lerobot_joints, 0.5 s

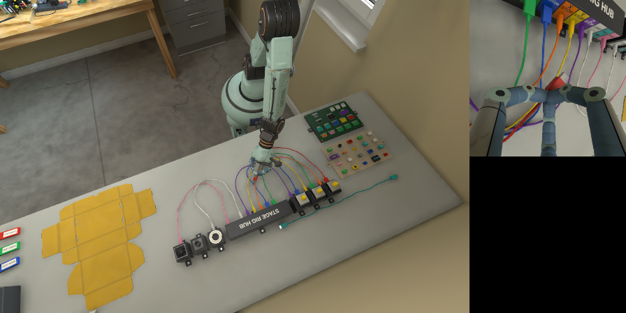R joints 15 17 140 47 -22 44, 385 -186 78, 41 -42 -81, -37 -89 27, 0, tips 0 -9 133, 6 3 130, -7 6 134. Torso joints 282. Base. Camera 705 -377 1019, -42 13 -90, 38 92 -4
{"j1.pos": 14.9, "j2.pos": 16.8, "j3.pos": 140.2, "j4.pos": 46.9, "j5.pos": -22.0, "j6.pos": 44.4, "grip.pos": 0, "thumb_x.pos": 0.0, "thumb_y.pos": -8.5, "thumb_z.pos": 133.3, "index_x.pos": 5.7, "index_y.pos": 3.0, "index_z.pos": 130.5, "middle_x.pos": -6.6, "middle_y.pos": 6.4, "middle_z.pos": 134.1, "t1.pos": 281.9, "forward.pos": 0.0, "left.pos": 0.0, "turn_left.pos": 0.0}

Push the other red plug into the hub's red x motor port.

{"j1.pos": 16.0, "j2.pos": 20.5, "j3.pos": 135.9, "j4.pos": 6.4, "j5.pos": -18.7, "j6.pos": 64.7, "grip.pos": 8, "thumb_x.pos": 0.0, "thumb_y.pos": 9.5, "thumb_z.pos": 118.3, "index_x.pos": -13.3, "index_y.pos": -8.0, "index_z.pos": 112.5, "middle_x.pos": 15.4, "middle_y.pos": -8.7, "middle_z.pos": 110.1, "t1.pos": 281.9, "forward.pos": 0.0, "left.pos": 0.0, "turn_left.pos": 0.0}
